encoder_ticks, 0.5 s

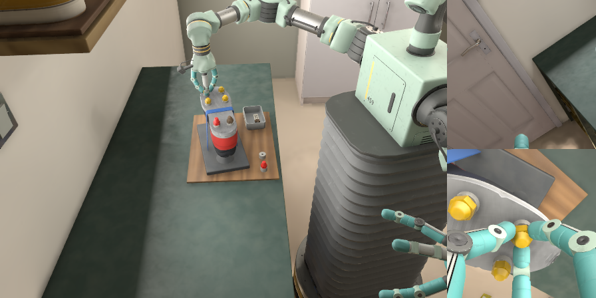R joints 108 50 -107 78 -113 108 -94, 553 -381 216, -1 0 -100, -9 -100 0, 15, tips 0 -15 147, 13 8 147, -14 8 147. L joints -5 45 69 120 -103 95 -141, 359 477 370, 89 -45 -7, -45 -89 -2, 142, tips 0 82 147, 71 -41 147, -71 -41 147. Torso joints 405. Base. Camera 679 778 927, -11 -75 -65, -98 20 -6
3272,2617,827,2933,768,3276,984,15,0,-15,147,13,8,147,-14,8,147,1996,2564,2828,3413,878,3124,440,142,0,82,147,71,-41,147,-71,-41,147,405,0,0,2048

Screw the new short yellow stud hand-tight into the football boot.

3227,2625,910,2934,701,3330,1790,0,0,-4,141,0,0,139,1,-2,138,1996,2564,2828,3413,878,3124,440,142,0,82,147,71,-41,147,-71,-41,147,405,0,0,2048
